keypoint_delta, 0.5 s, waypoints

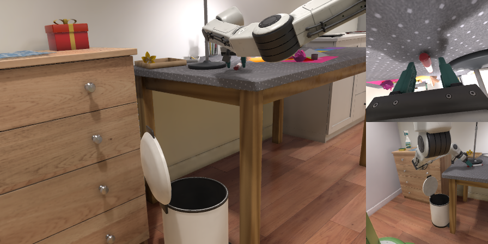R 205 143 1267, 20 71 67, -96 0 28, 49. Camera 919, -1 28 96, 100 5 0

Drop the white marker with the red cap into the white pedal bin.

R502506499459500511536500489
